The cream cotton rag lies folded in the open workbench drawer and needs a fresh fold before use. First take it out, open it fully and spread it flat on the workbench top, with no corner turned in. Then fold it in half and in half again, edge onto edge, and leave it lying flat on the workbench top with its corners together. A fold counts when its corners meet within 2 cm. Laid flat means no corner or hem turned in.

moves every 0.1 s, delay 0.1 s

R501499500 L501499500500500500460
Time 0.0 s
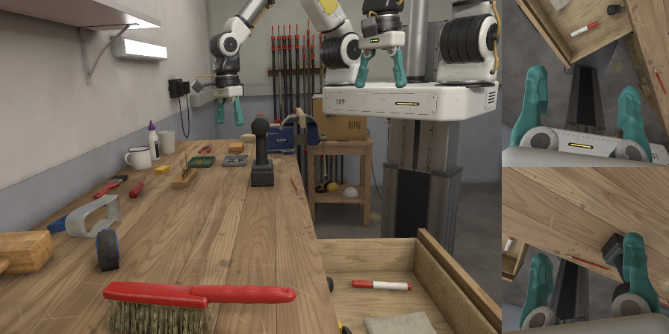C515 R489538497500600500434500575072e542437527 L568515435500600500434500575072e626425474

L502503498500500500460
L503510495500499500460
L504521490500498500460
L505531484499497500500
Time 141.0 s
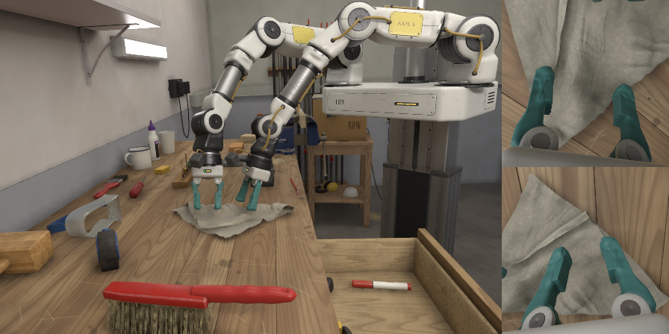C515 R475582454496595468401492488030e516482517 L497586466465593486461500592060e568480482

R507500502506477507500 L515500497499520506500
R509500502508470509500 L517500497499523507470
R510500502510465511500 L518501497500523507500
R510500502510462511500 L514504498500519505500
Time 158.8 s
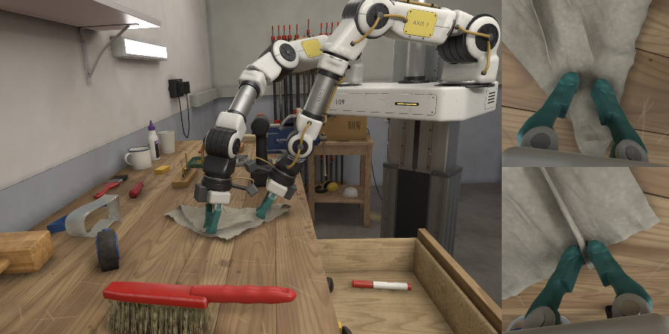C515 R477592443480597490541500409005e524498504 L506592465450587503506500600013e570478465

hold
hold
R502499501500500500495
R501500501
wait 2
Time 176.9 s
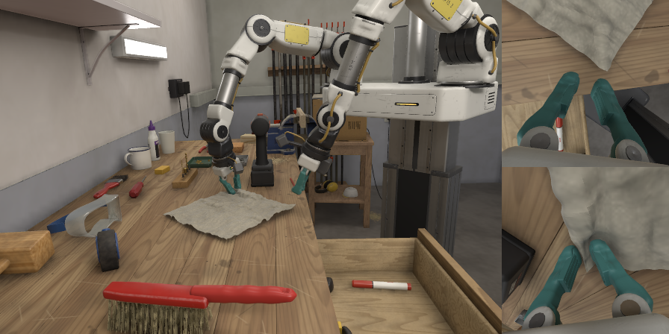C515 R488592514522595522432531433014e511477532 L530578467463591517540500592013e583460450

hold
R502500500
R503500501
R504499502
R505498503
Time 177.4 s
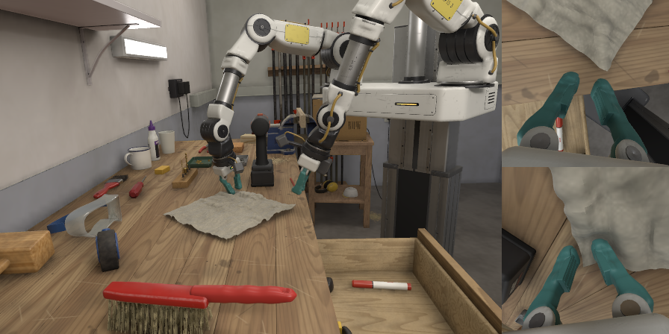C515 R488592514522595522432531433014e511477532 L530578467463591517540500592013e583460450

R505497503499500501500
R503494502494500506500
R501490500490500511500
R498486497489500513500
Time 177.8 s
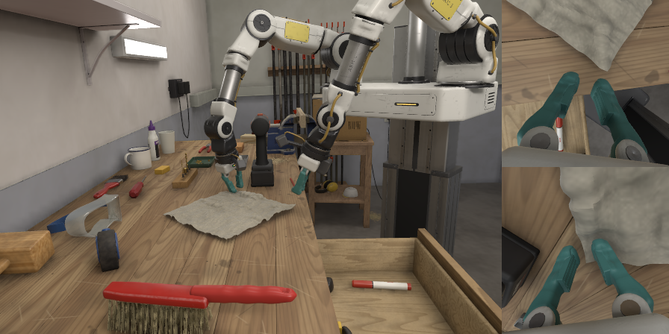C515 R489590515517597516431523432014e512474533 L530578467463591517540500592013e583460450

R495484495491501511500
R494485494495500506500
R494488494498500502500
R497493496
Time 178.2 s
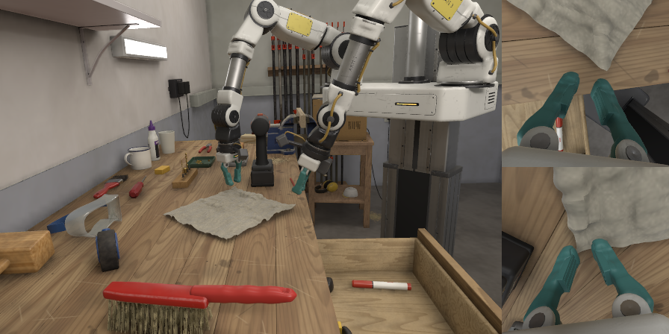C515 R487585513505600506429507430014e515465536 L530578467463591517540500592013e583460450

hold
hold
R502499500500500500496 L501500501499500500496
R501502500499500501500 L498504505499502500500
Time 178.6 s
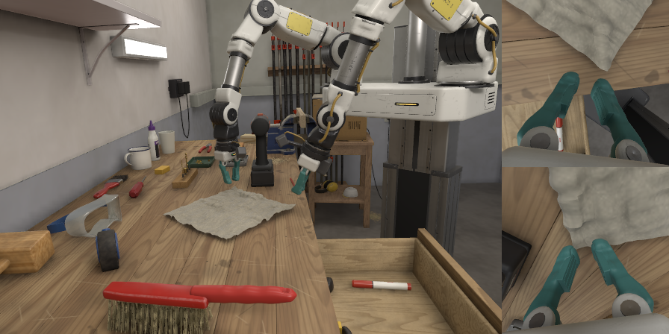C515 R486584512505600505429507430014e515464536 L530578467463591517540500592013e583460450

R500505501498500502500 L493510510499505499500
R500510502498500503500 L488518517499509498500
R500512502497500503500 L485522521499511498500
R501512502497500503500 L487521519499510499500
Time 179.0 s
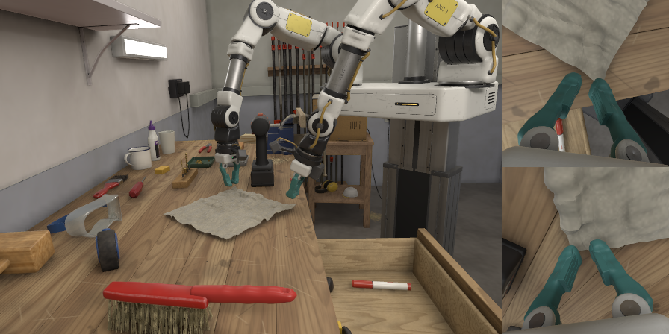C515 R486587513502600503429504430010e514466537 L526583472466592518548500588009e580465451

R501509502498500502500 L491516514499508500500
R501507500 L495512508
R501505500499500501500 L499508504500502500500
R501505500 L501507501
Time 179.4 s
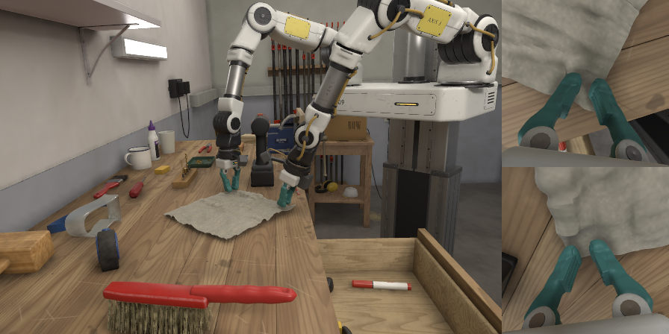C515 R486591513500600500429500430010e513469536 L522590477469593520556500583009e576474452

R501505501 L501506500
L501504500
R500500501 L502501500
R499500503
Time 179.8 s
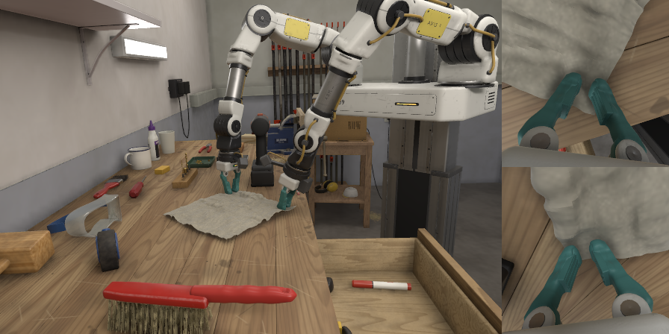C515 R486593514500600499429500430010e512470536 L522592477469593521557500582009e575476452

R498500504 L503501499
R499500503 L504500499
R499500503
R499500503 L503500499
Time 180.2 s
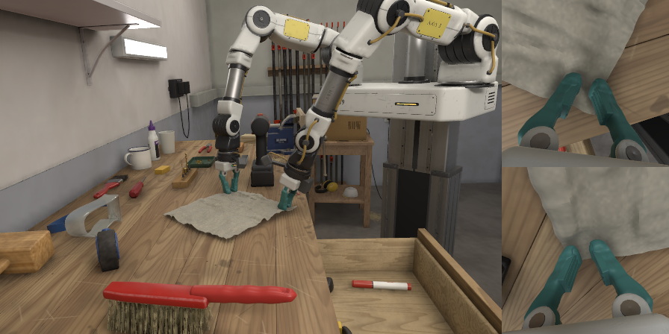C515 R485593515500600499429500430010e512471537 L522592477469593521557500582009e575476452

L503500499
hold
R501500501
hold
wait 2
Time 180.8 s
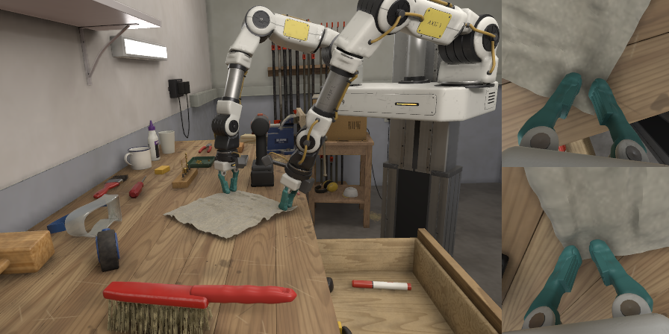C515 R484593515500600499429500430010e512471538 L523592477469593521557500582009e575476452

R501494500 L502495499
R501488500 L501489499499500499500
R498479496 L498480497497502497500
R494474491501499500522 L494475493495504494523
R484474481 L483476483491506490500
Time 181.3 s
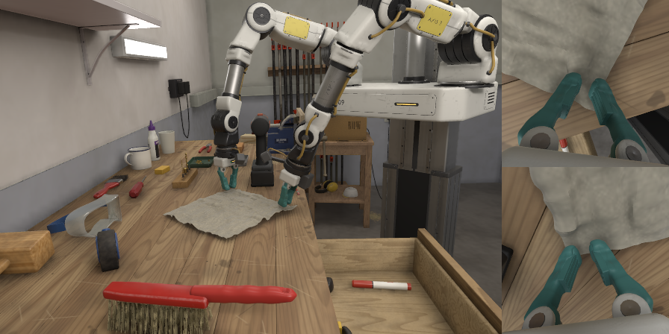C515 R483589515500600499429500430010e513467539 L522588476471594520557500582009e576473452

R474479470500499500500 L472480474488507487500
R467487464500499500500 L465488468488508486500
R468495466500499500500 L466495470489507487500
R475498473500499500500 L474499476491506490500
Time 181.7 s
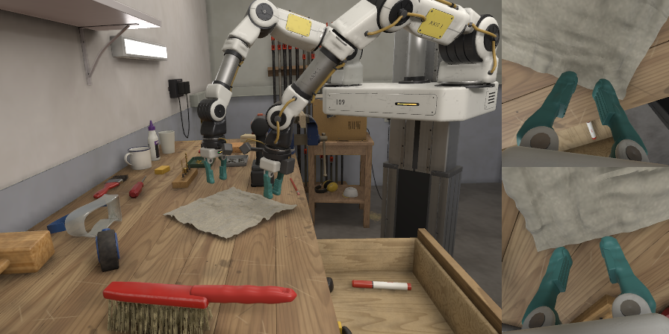C515 R474580504500600500430500429032e513468536 L512580467489599508565501576028e576477451

R485499483 L484499485494504494500
R494498491 L493498493
hold
hold
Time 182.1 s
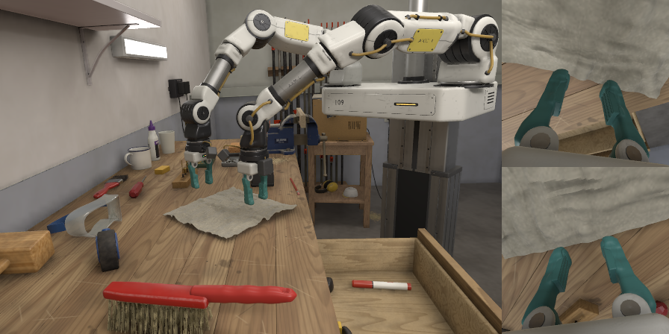C515 R466580496501600501430501428032e512475532 L504580459501600501570499572032e572487455

L502500500499500500500
hold
hold
R502506500 L502505499
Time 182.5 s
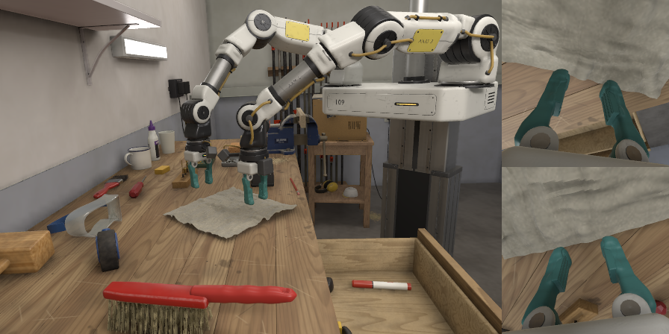C515 R466580495500600500430500428032e512475532 L504580459501600500570500572032e572487456

R502513499 L502512499e498510506
R503521499 L502521499e497517508
R502525499 L501525499500501501500
R503521499 L502522499
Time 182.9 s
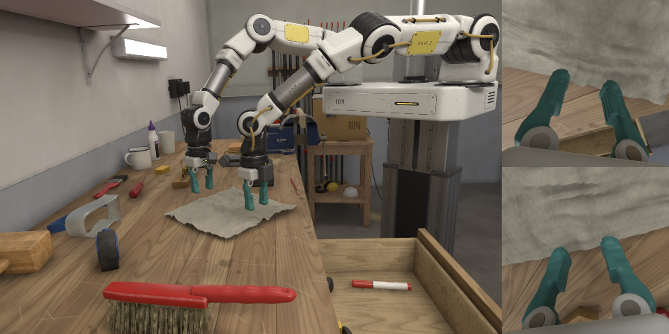C515 R467585495500600500430500428032e511479531 L504585459501600500570500572032e571491458

R502514499 L502514499
R502508500 L503509499
R502506500 L502506500
hold
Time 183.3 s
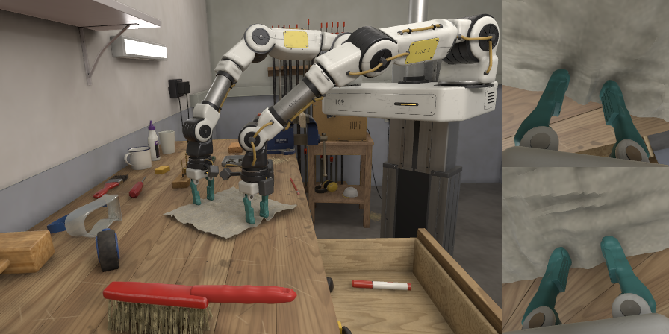C515 R467592495500600500430500428032e511485530 L504592458500600500570500571032e571497459

hold
R501503500500500500490 L501503500500500500490
R502503500500500500490 L502503500500500500490
R502503500500500500490 L502503500500500500490
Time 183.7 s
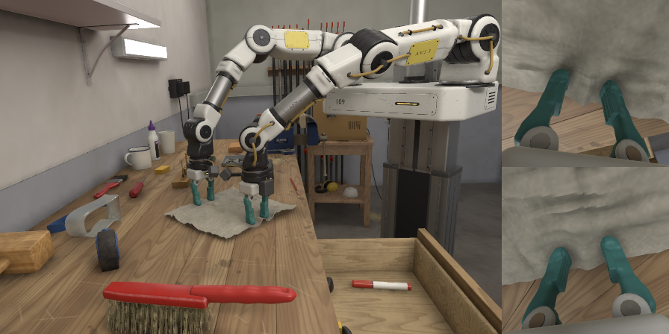C515 R467593495500600500430500428032e511485530 L504592458500600500570500571032e571498459

L501503499500500500490
R501502500500500500490 L501502499500500500490
R501502500500500500490 L501502499500500500490
R501502500500500500490 L501502499500500500490
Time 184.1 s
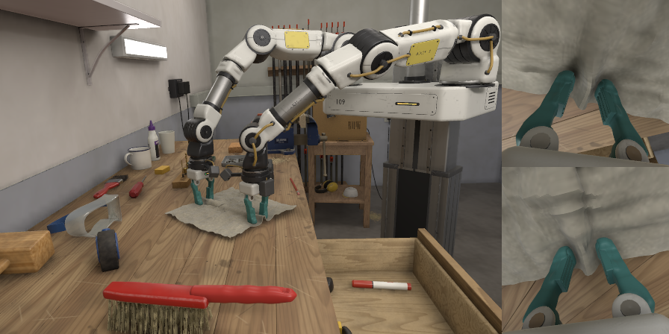C515 R467593495500600500430500428022e511485529 L505593458500600500570500571022e571498459

R501502500500500500490 L501502500500500500491
R501502500500500500494 L502502500500500500494
R502501500500500500494
L502501500500500500495
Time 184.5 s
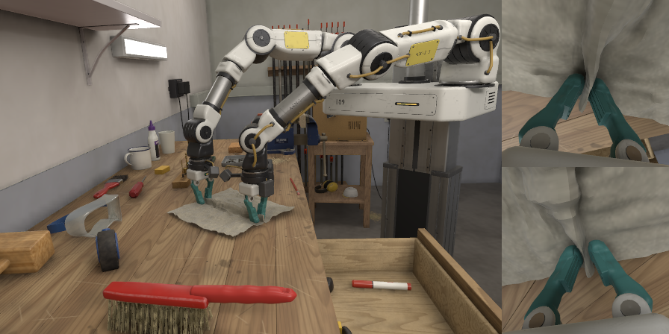C515 R467593495500600500430500428004e511485529 L504593458500600500570500571002e571498459

hold
hold
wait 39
R501499500 L502499500
R501496500 L502496500
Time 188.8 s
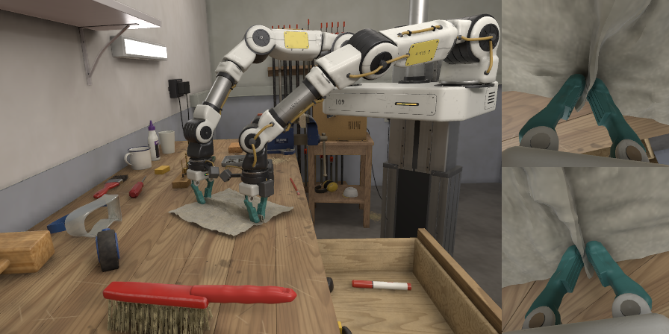C515 R467593495500600500430500428003e511485529 L504593458500600500570500571002e571498459

R501491500 L501491500
R502485500 L502486500
R503481500 L503481500
R502477500 L502477500
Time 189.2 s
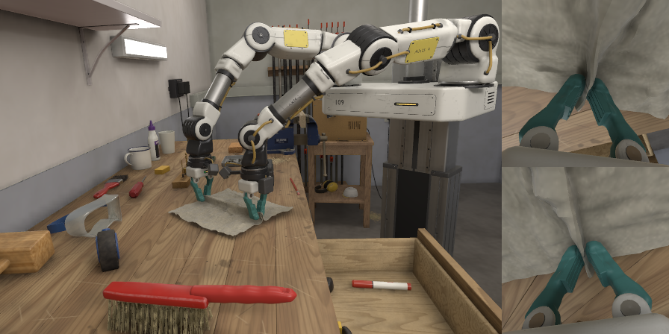C515 R467590495500600500430500428003e511482530 L504590458500600500570500571002e571495458

R502480500 L502480500
L502489500
R501497500
hold
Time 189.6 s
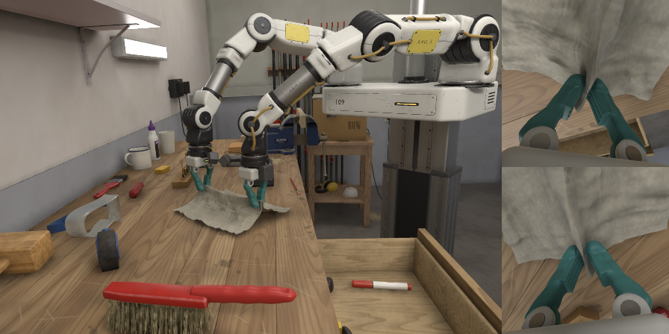C515 R467583495500600500430500428002e512477531 L505583458500600500570500571002e571489457

hold
hold
R499492497 L499493498500500501500
R495485494 L496486494500500503500
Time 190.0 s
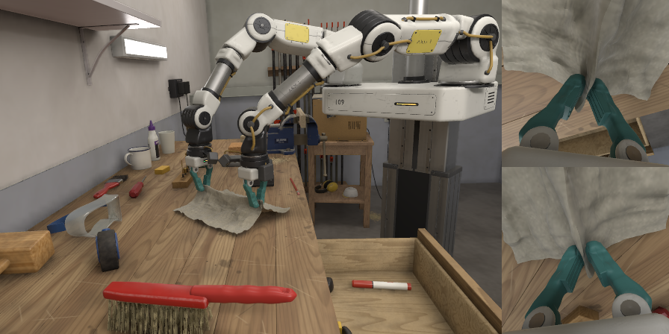C515 R467583495500600500430500428002e512477531 L504583458500600500570500571002e571489457

R491474490 L492474490500500504500
R487465486499500501500 L487465486499499506500
R482459482499500503500 L482460482499499507500
R478461478498500504500 L479462477498500509500
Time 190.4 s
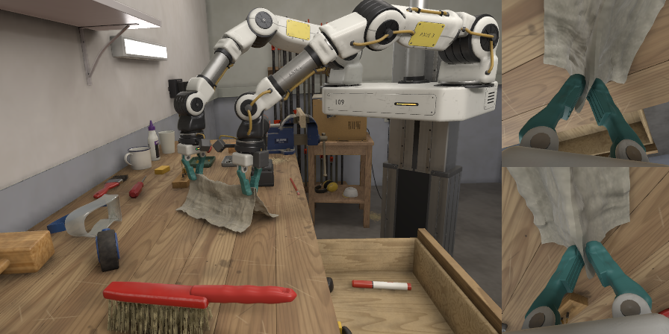C515 R462572490499600499430499428002e513474530 L500572453493600499569506572002e572483455

R473471473497500506500 L474472473498500510500
R473486474496499508500 L474485473498500510500
R491508491498500504500 L491508490499500503500
R512524510501500499500 L511524510500500497500
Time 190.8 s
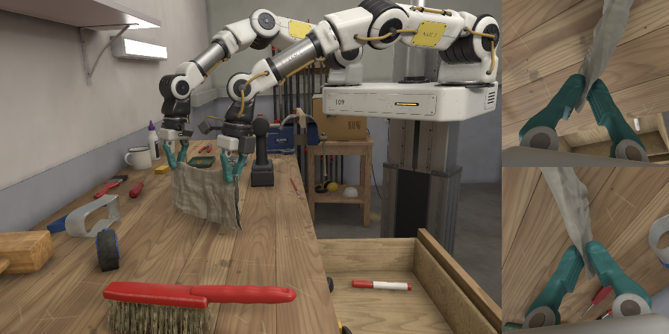C515 R452563480491599495431490428002e514475526 L490563443482598496568516571002e573483454

R526528524503500495500 L526528524501500492500
R530523528502500495500 L531523528502500490500
R532521528502500495500e498494516 L532521528502500491500
R531521527502500496500 L532521527502500492500
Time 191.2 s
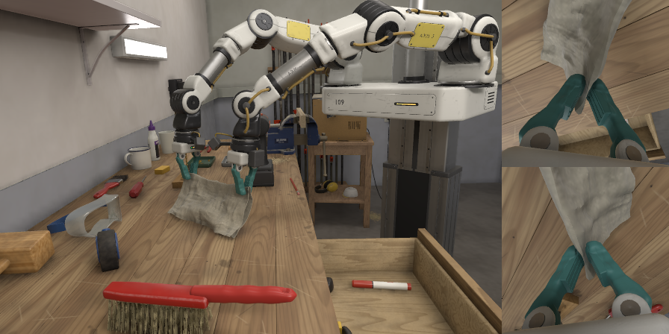C515 R461574489497600498431496428003e513475529 L499574453492600498569507572002e572484455

R530521526 L531521526
R530521526501500499500 L530522527501500497500
R529520526 L529521526501500498500
R528519524 L528519524
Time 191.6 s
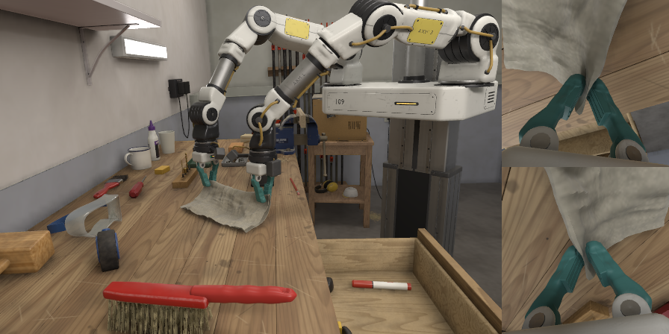C515 R472583501499600500430499428003e512472534 L510583464499600500570501572002e572481457

R526518523 L526517523e498500505
R522516520 L523516520
R518512516 L518513516
R514508512 L513509512
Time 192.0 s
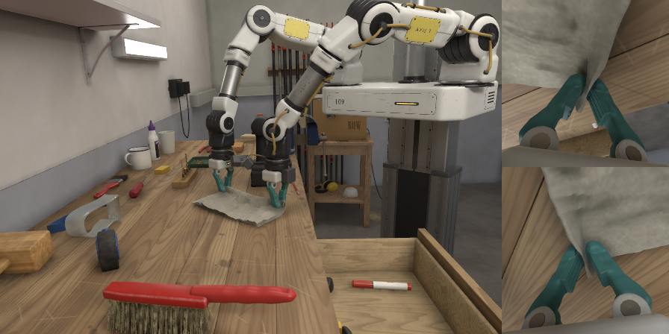C515 R481590510500600500430500428003e512471536 L519591473499600500570500572002e571480460

R508504506 L508504506
R504501502
L502499500
hold
hold
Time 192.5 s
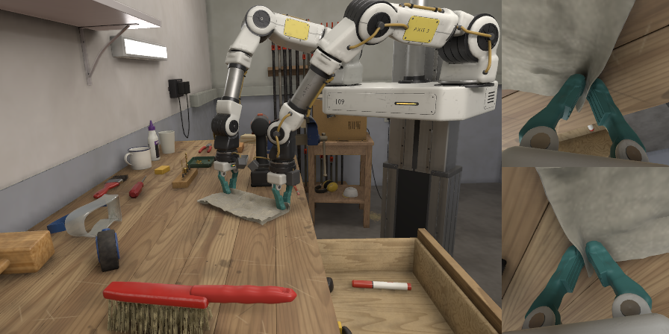C515 R484592513500600500430500428003e512471537 L522592476499600500570500572002e571480462

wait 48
R501498500500500500530 L501499500500500500530
L501498500
R501496500 L502496500
R502494500500501500534 L502494500
